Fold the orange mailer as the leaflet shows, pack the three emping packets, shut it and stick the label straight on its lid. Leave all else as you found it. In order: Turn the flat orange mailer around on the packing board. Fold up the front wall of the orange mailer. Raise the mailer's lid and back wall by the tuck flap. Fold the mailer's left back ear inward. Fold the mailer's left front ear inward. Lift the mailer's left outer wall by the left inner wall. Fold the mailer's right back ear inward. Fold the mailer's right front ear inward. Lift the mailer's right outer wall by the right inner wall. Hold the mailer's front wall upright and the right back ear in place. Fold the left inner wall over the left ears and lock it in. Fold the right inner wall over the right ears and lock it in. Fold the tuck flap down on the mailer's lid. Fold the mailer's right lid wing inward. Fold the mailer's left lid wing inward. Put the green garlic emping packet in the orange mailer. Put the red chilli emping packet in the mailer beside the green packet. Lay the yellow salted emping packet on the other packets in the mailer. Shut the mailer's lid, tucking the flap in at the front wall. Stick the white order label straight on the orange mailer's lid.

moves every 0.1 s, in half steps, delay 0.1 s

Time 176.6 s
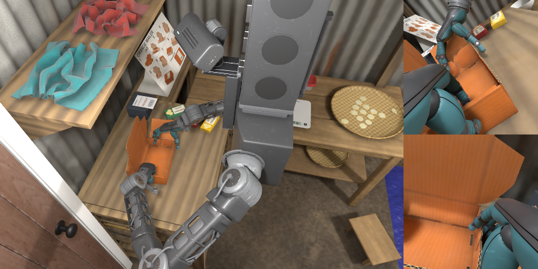C553 R456791455477591465405488530096t515482619i522598626m502604625r488598621e570764507 L444791408501599514485514402002t516462623i516434624m507456568r490459560e472724299

L502500504496500500500t501486494i501513496
L503500507483500501500t500497499i500503499m500500501r500500501
L503500511472500504500t500502500i500498500
L503502511475500504500
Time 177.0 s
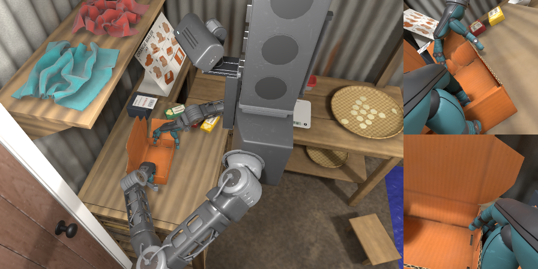C553 R456791455477591465405488530096t515482619i522598626m502604625r488598621e570764507 L444791408500600503485503401005t516465624i516433624m507456568r490459560e468722302

L502504508483500501500
L502504504492500502500
Li501501500
L501502503t501496499
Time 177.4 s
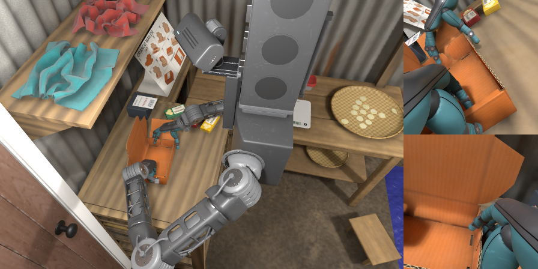C553 R456791455477591465405488530096t515482619i522598626m502604625r488598621e570764507 L445791409499600495485495401009t516468624i515431624m507456568r490459560e466722305

Lt501495499
Li500502500
L502502501t500494499i500502500
Lt500491498i500507499m500500506r500501505
Lt502476491i503523493m500500503r500501503
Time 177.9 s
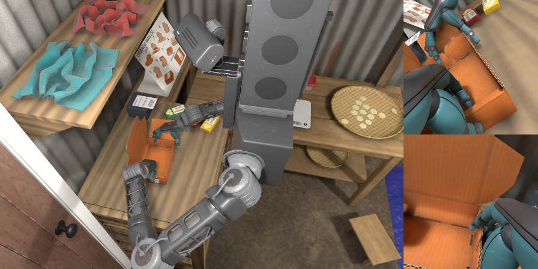C553 R456791455477591465405488530096t515482619i522598626m502604625r488598621e570764507 L445791409499600495485495401008t516467624i516432625m507456570r490459562e466722305

Lt504463481i505536484m500500499r500500499
L500502500t505461478i505534483m500500497
L501502498t505459477i505534482m500500497r500500497
L501502498m500500497r500500497
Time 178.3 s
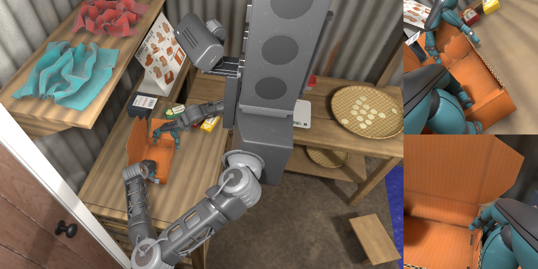C553 R456791455477591465405488530096t515482619i522598626m502604625r488598621e570764507 L444791409499600495485495401003t516465623i517437624m507456568r490459561e466722305

L501502498m500500497
Lm500500497r500499497
L500500500503500499500
L501500498514500497500i505526486m500499499r500499498
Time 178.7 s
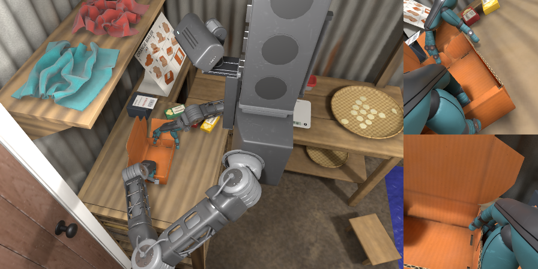C553 R456791455477591465405488530096t515482619i522598626m502604625r488598621e570764507 L444791408499600495485495401000t516462623i517445621m507455564r490459558e466722304

L501500498524500495500i504523488r500499499
L500498496526500495500
L499498497523500497500
L498498499514500499500i505525486
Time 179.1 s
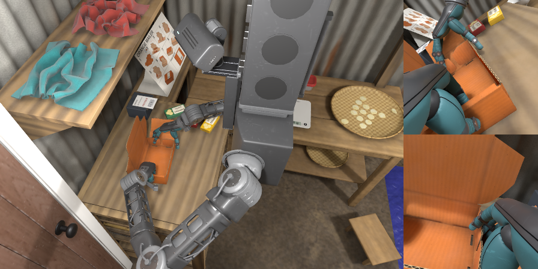C553 R456791455477591465405488530096t515482619i522599626m502604625r488598621e570764507 L445791408501599511485511402000t516461622i517443623m507454563r490457556e471724299

hold
hold
hold
L501502505490498501500t505468482i505524488r500499499e484488511
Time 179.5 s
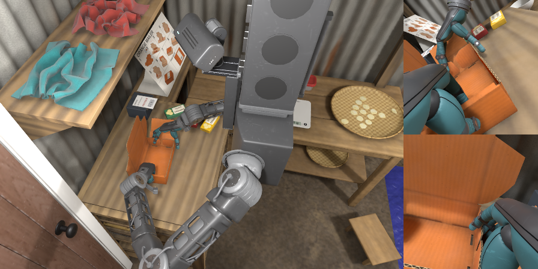C553 R456791455478591465405488530096t515482619i522599626m502604625r488598621e570764507 L444791408501599513485513402000t516461622i516443623m507454563r490457556e472724299

L503504507480498502500t503474487i503517492m500501499
L501508505480500502500t502481492i502510496
L501512503486500501500t502485494i502506497
L502516501t502488496i501504499
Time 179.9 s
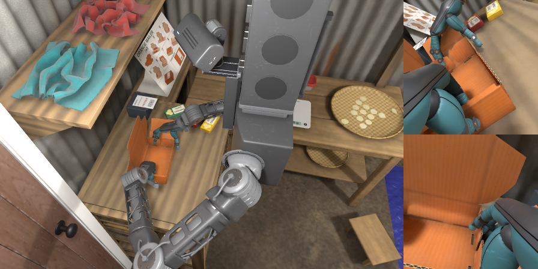C553 R456791455478591465405488530096t515482619i522598626m501604625r488598621e570764507 L444791408500600501485501401000t516461622i517442623m507455561r490456555e468721303

L502520501t501490497i500502500
L503524499t500492497i499501500m500500502
L503526499t500493498i500502499
Rt500501501i499505499m503502500r500511499 L503528499t500493498i500501499
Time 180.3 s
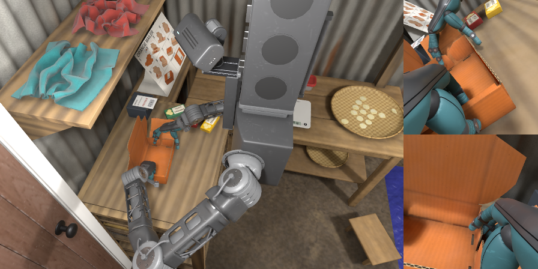C553 R456791455478591465405488531096t515482619i522598626m501604625r488598621e570764507 L444792409499600501485501401000t516462623i516442623m507454560r490456555e467722303

Rt500502501i499504499 L503528499t500493498
Rt500503501i499502499m502501500 L502528497t500493498i500499500
Rt500504501m502499500
Rt500504501i498499499 Li500499501
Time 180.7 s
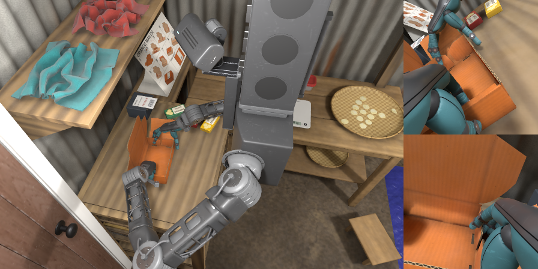C553 R456792455478591465405489531096t515485620i522599626m502606624r488609621e570764507 L444792409498600501485501401001t516464623i516441623m507455559r490456555e467722303

Rt500504502i498500500m502498501 Lt500493498
Rt500504501i498500500m502497501
Rt500504501i499495502m502490501r500489501
Rt501505501i499494502
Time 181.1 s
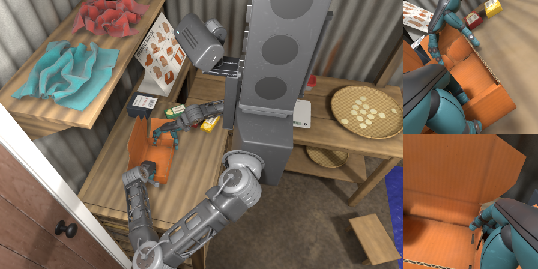C553 R456791455478591465405489531096t515490621i522598626m502606625r488608621e570764507 L444792409498600501485501401001t516464624i516441623m507455559r490456555e467722303

Rt500504501i499494501 L503526495
Rt500505501i498495501m502493501
Rt500505501i498496500m502493501
Rt501505501
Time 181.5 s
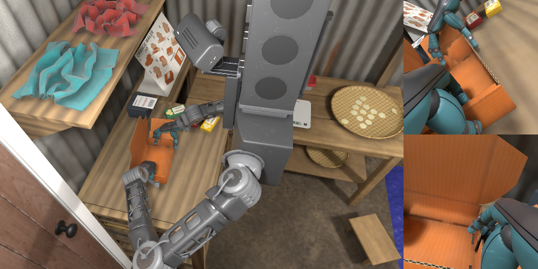C553 R456792455478591465405489530087t515494622i522592628m502601625r488598621e570765507 L444792409498600501485501401001t516464623i516441623m507455559r490456555e467722303

Rt501510503i499490499m502481499r500495500 Li500499500
Rt500520505i499485497m502480499r500486500
Rt500516504i499489497r500487500
Rt500511502i499496498m503489500r500489500
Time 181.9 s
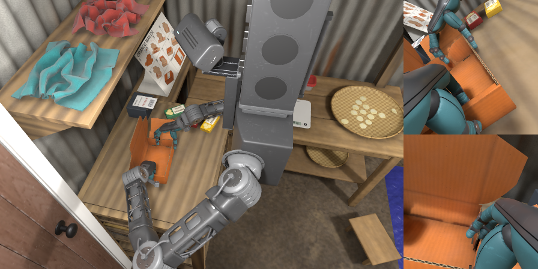C553 R456791455478591465405489530068t514500626i522577625m502588625r488586622e570764507 L444792409498600501485501401002t516464623i516440623m507455559r490456555e467722303

Rt501506500m502491500r500492500
Rt501503500i499502500m502493500
Rt501501500i498504500m502494500
Rt501500500i498505500m502495500
Rt500499500
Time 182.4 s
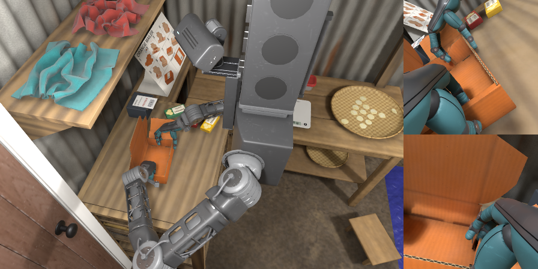C553 R456791455478591465405489530069t515498625i523577625m502586625r488578622e570764507 L444792409498600501485501401002t516464623i516440623m507455559r490456555e467722303

Ri498506500m502496500
R500502500498500499500i498505500m502495500r500499500
Rt500490498i499520501m502514501r500522501
Ri499530498m502522499r500531499
Rt500501500i498518499m502510500r500515499 Lt500491498i500502500
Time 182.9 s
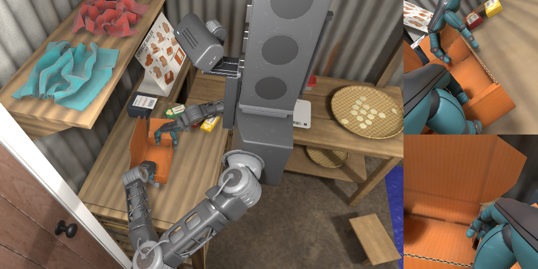C553 R456791455478591465405489530084t515492624i523588627m502593626r488591623e570764507 L444792409498600501485501401001t516464623i516440623m507455559r490456555e467722303

Rt501496499i497518495m503514498r500511498
Ri497514495m503510498r500506499
Rt500494498i497513495m503510498
Rm503505499
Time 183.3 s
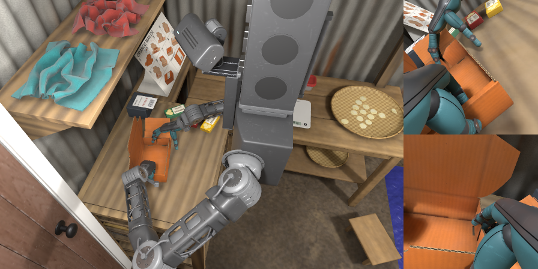C553 R456792455478591464405489530096t515486623i522611622m502612623r487609621e570764507 L444792409498600501485501401000t517462624i516441624m507454559r490456555e467722304

Rm504502499
Ri498501499m504500500
R500498500i498500500 Lt500490497i501504499r500500501
R500486500i497500500m504498501 Lt500484494i501510496
R500480500i497499500 Li502511496
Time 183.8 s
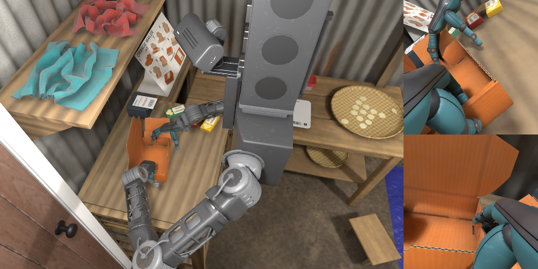C553 R456791455478591464405489530096t515485622i522612621m503613623r487609621e570764507 L444792409499600501485501401000t517462624i516441624m507454559r490456555e467722304

Ri497498500m505497501 Lt501482493i502512496
Ri497499500m505497501
Ri497500500m505496501
R502500501500500500500m505496501 L502500501500500500500
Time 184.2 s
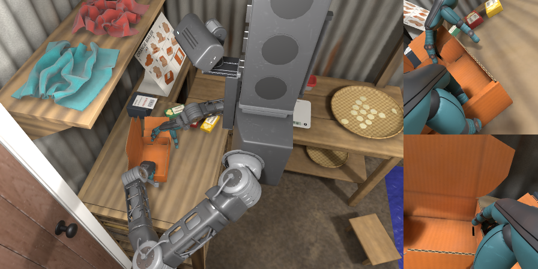C553 R456789455478591464405489530096t515485622i522609622m503612623r488609621e569765508 L444792409499600501486501401000t517462624i516443623m507455559r490456556e467722303

Rm506496501
Ri496500500m506496501
Rm506495501
hold
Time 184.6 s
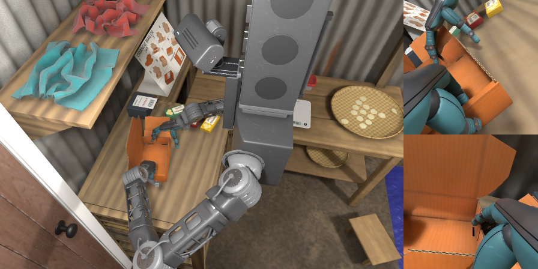C553 R456789455479591465405490531096t515485622i522608623m503610624r488609621e569765508 L444792409498600501485501401000t517461624i516442624m507454561r490456556e467722303

R501500498 L501508498
R501496498m506496501 L503520495498500496500
R502484501499498502500i495500499 L504528493
R500462507m507495501 L504528493
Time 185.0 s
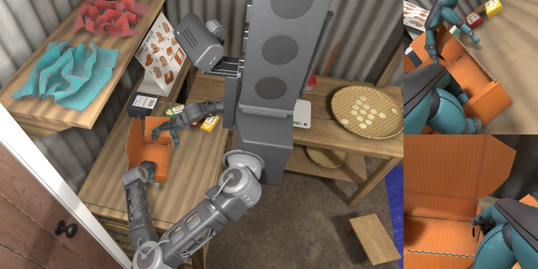C553 R456788455479591465405490531096t515485622i522608624m503609624r488609621e569764508 L444792409499600501485501401000t517461624i516442624m507454560r490456556e467722303

R497444517 L505522496
R495434532i494504498 L504510498498500496500
R496440537 L503502502
R498466522i493507497 L502496504
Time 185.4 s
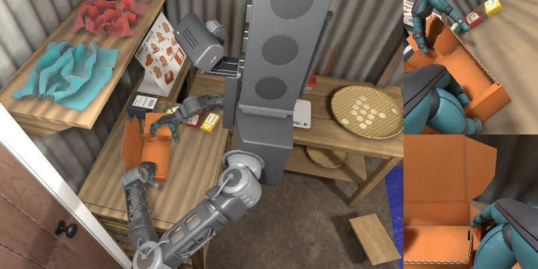C553 R455778458478591464405489530096t515485622i522604624m504610624r488609621e566763511 L444792408500600501486501401000t517462624i516442623m507455562r490456556e468722303

Ri493509497m505493501 L499494502
Ri494510496m505492501 L493496496498504499500
Ri494511496m505491501 L490500494498508499500
Ri494512495m504490501 L486502492499512502500
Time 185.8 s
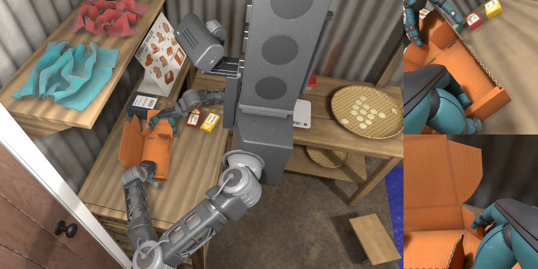C553 R455774461478591464405489530096t515485622i521602625m505611624r488609621e565762513 L443792409501600500484500401000t517462624i516442624m507455563r490456556e467722304

Ri494513494m504490501 L486502489499514502500
Ri494513494m504489502 L486502489500514500500
Ri495513494m504487502 L486500492500512500500
Ri495514493 L490502494498510499500
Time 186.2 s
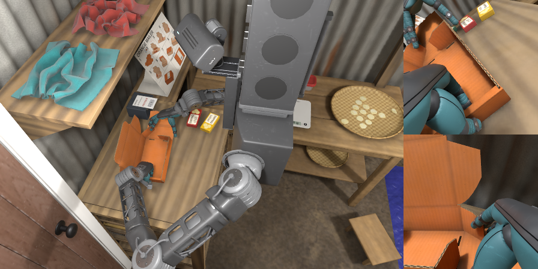C553 R455774461479591464405489529096t515485622i520604625m505612623r488609621e565762513 L440792407501600501474501403000t517461624i516442624m507455563r490456556e466722305

Ri495515492m503486502 L493502496497506501500
Ri495516492m503485502 L497506498
hold
Ri495517491m503484503 L501506498500500500500
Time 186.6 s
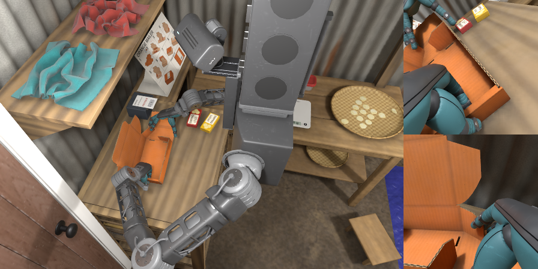C553 R455774461479591464405489529096t515485622i521604625m505612623r488609621e565762513 L439792406500600500471500404000t517461624i516442624m507455563r490456556e466723306

Ri495518490m503483503
Ri495519490m503482503
Ri495519489m503481503
R501504503497502501500i496518489m503480503
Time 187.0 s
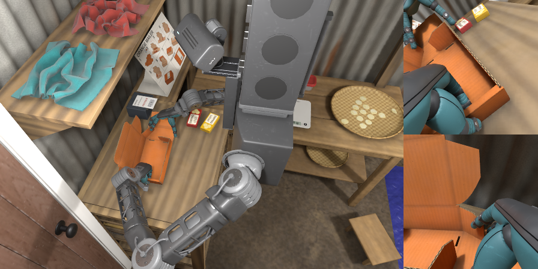C553 R455774461479591464405489529096t515485622i521604625m505613623r488609621e565762513 L439792406501600500471501404000t517461624i516442624m507455563r490456556e466723306

R502518504491502504500i496517490
R504534505484502507500i496517490m502479503
R506546506480500507500
R505548508479500508500i496517493m503478502
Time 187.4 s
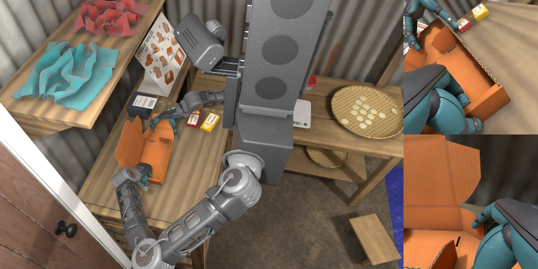C553 R455780462475586456405488530096t515485622i520603622m503612623r488609621e572760513 L439792406501600500471500404000t517461624i516442624m507454562r490456556e466723306

R506548506479500508500i497518493m503477502
R507546500479500508500
R508540495483500506500i497519493m504476502
R508530491486502503500i498519493m504476502
